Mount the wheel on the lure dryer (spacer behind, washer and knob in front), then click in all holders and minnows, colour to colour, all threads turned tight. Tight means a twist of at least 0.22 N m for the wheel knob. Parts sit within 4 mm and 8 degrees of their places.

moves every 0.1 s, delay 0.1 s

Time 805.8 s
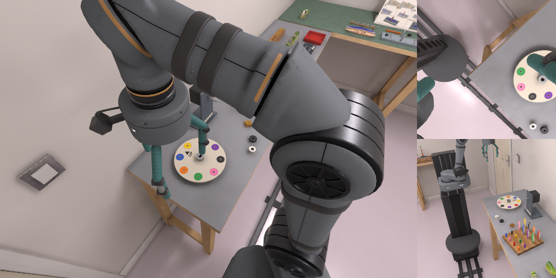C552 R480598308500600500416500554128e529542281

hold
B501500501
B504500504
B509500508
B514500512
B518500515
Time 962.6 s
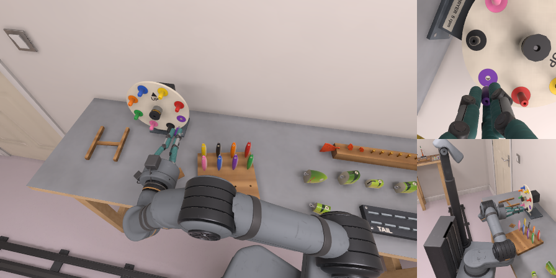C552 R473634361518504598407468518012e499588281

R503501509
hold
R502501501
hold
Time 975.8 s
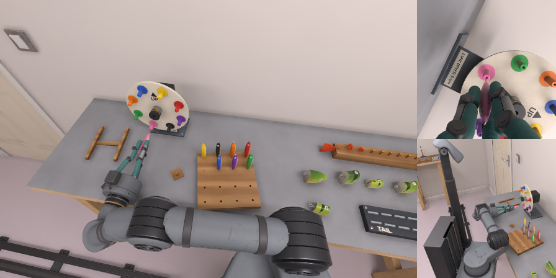C552 R443647357519500598407469518016e473608279

R502500507
R502500510
R502500512
R502500508
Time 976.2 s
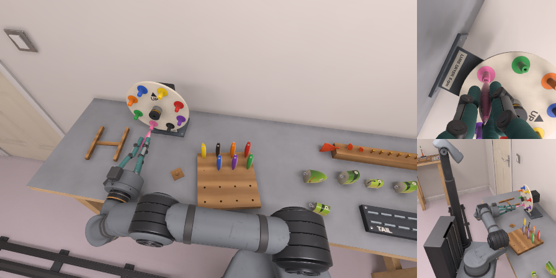C552 R443647360519500598407469518016e473608281

hold
hold
R502501507
R504501512
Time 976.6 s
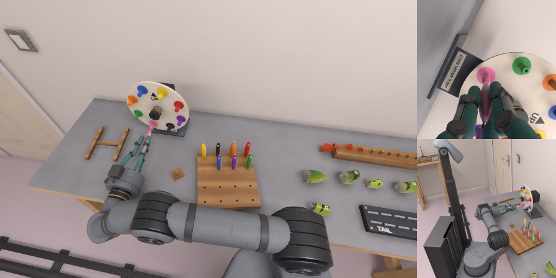C552 R443647361518500598407469517016e474608282

R506501517
R507502520
R508502521
R508502519499501500500
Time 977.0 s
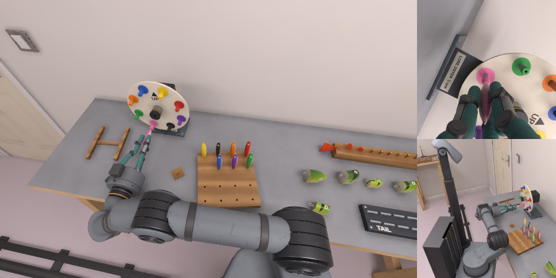C552 R443647363518500598407469517016e474608284

R506501514
R504501507
R502501502
R501501498
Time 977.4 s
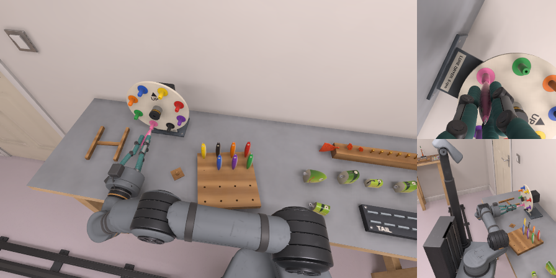C552 R443647362518500598407469517016e474608283

hold
R501500498
hold
hold
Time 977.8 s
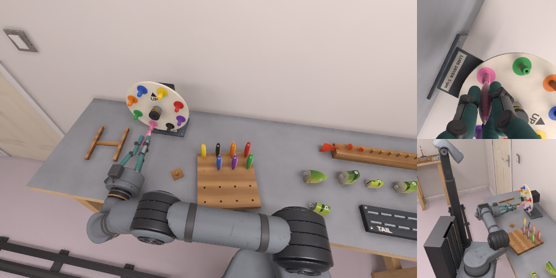C552 R443647361518500598407469517016e474608282

R500500498500501500513
hold
hold
R500500498
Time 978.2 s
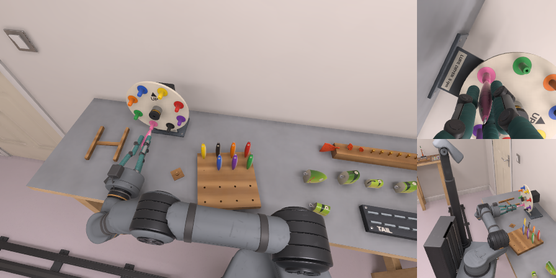C552 R443647361519500598407469518023e474608282

hold
hold
R499500497
R498500490
